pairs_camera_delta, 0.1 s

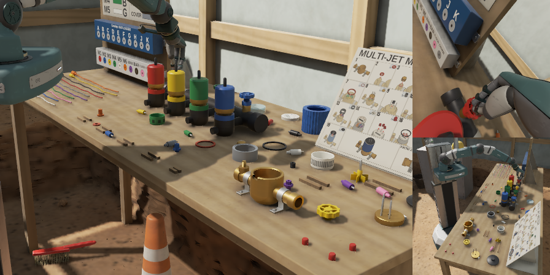R -106 -247 1919, 0 95 32, 48 -28 83, 0, tips 16 40 124, 24 48 125, 6 47 124. Base. Camera 504, 1 -95 -32

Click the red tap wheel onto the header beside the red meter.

position x=-1 y=+2 z=+0 rotation rx=-0.1 ry=+0.1 rz=+0.0 thumb thumb_x=+0 thumb_y=+7 thumb_z=-2 index index_x=-1 index_y=-3 index_z=-1 middle middle_x=+0 middle_y=-2 middle_z=+0 | base forward=+0 left=+0 turn_left=+0.0
